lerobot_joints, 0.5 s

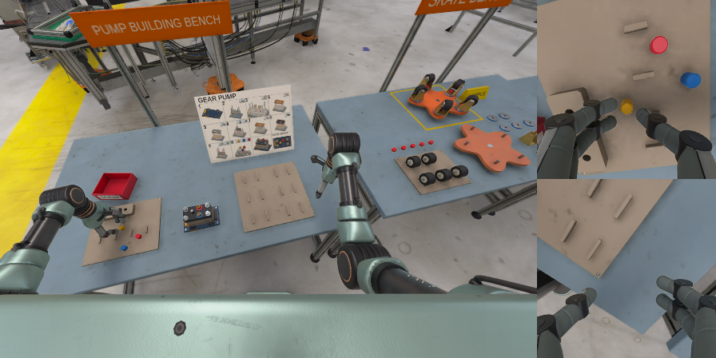R joints 21 -4 87 -3 -108 36, 523 -212 121, 0 0 -100, 81 -59 0, 69, tips 0 -44 146, 12 43 147, -12 43 146. L joints 2 48 68 50 -75 -18, 403 583 37, 4 0 -100, -100 2 -4, 22, tips 0 20 146, 12 -19 146, -12 -19 147. Torso joints 886. Base. Head 0 56. Camera 124 2 777, 55 0 -83, 0 -100 0
{"right_j1.pos": 20.6, "right_j2.pos": -3.6, "right_j3.pos": 87.4, "right_j4.pos": -3.3, "right_j5.pos": -107.6, "right_j6.pos": 36.1, "right_grip.pos": 55, "right_thumb_x.pos": 0.0, "right_thumb_y.pos": -43.8, "right_thumb_z.pos": 145.8, "right_index_x.pos": 11.5, "right_index_y.pos": 42.5, "right_index_z.pos": 146.5, "right_middle_x.pos": -11.5, "right_middle_y.pos": 42.5, "right_middle_z.pos": 146.4, "left_j1.pos": 1.9, "left_j2.pos": 47.6, "left_j3.pos": 68.0, "left_j4.pos": 50.0, "left_j5.pos": -74.9, "left_j6.pos": -17.7, "left_grip.pos": 17, "left_thumb_x.pos": 0.0, "left_thumb_y.pos": 19.9, "left_thumb_z.pos": 145.6, "left_index_x.pos": 11.5, "left_index_y.pos": -18.6, "left_index_z.pos": 146.4, "left_middle_x.pos": -11.5, "left_middle_y.pos": -18.9, "left_middle_z.pos": 146.8, "t1.pos": 885.6, "forward.pos": 0.0, "left.pos": 0.0, "turn_left.pos": 0.0, "pan.pos": -0.1, "tilt.pos": 56.2}

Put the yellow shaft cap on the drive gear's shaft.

{"right_j1.pos": 20.6, "right_j2.pos": -3.6, "right_j3.pos": 87.3, "right_j4.pos": -3.2, "right_j5.pos": -107.6, "right_j6.pos": 36.1, "right_grip.pos": 55, "right_thumb_x.pos": 0.0, "right_thumb_y.pos": -43.8, "right_thumb_z.pos": 145.9, "right_index_x.pos": 11.5, "right_index_y.pos": 42.9, "right_index_z.pos": 146.5, "right_middle_x.pos": -11.5, "right_middle_y.pos": 42.9, "right_middle_z.pos": 146.4, "left_j1.pos": 2.9, "left_j2.pos": 45.7, "left_j3.pos": 65.0, "left_j4.pos": 48.5, "left_j5.pos": -73.4, "left_j6.pos": -19.4, "left_grip.pos": 17, "left_thumb_x.pos": 0.0, "left_thumb_y.pos": 20.0, "left_thumb_z.pos": 145.5, "left_index_x.pos": 11.5, "left_index_y.pos": -18.7, "left_index_z.pos": 146.4, "left_middle_x.pos": -11.5, "left_middle_y.pos": -19.1, "left_middle_z.pos": 146.8, "t1.pos": 885.6, "forward.pos": 0.0, "left.pos": -0.1, "turn_left.pos": 0.0, "pan.pos": 0.1, "tilt.pos": 56.2}
